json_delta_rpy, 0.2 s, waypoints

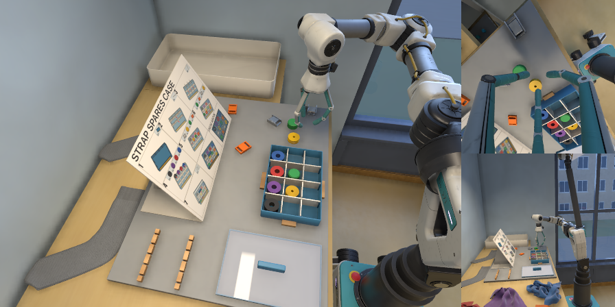R 365 -380 88, 0 0 -100, -38 92 0, 42, tips 0 -28 200, 23 14 199, -24 14 200. Base. Camera 464 353 816, 14 -60 -79, -98 -18 -3

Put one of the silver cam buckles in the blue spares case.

{"arm": {"position": {"x": -24.2, "y": -110.3, "z": -6.3}, "rotation": {"roll": -0.1, "pitch": -0.1, "yaw": -23.9}, "thumb": {"thumb_x": 0.0, "thumb_y": 0.1, "thumb_z": 0.0}, "index": {"index_x": 0.4, "index_y": 0.1, "index_z": 0.1}, "middle": {"middle_x": -0.2, "middle_y": 0.1, "middle_z": -0.3}}, "base": {"forward": -0.1, "left": -0.1, "turn_left": 0.0}}
